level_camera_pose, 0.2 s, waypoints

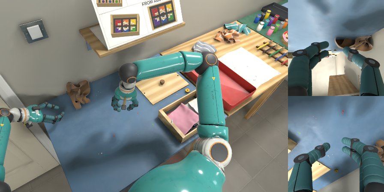R -65 713 502, -12 99 6, -99 -12 1, 26, tips 0 -22 145, 12 21 147, -12 22 147. L -392 797 532, 58 61 54, -61 -11 79, 32, tips 0 25 145, 12 -24 147, -12 -24 147. Base. Camera 862, 3 78 63, 100 -3 0
R484678376488599506401488501026t500500500i500500500m500500500 L402699383558561554439489579032t500500500i500500500m500500500 B500500500

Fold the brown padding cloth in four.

L404702385560561551436497577024t500496499i500503500m500504500
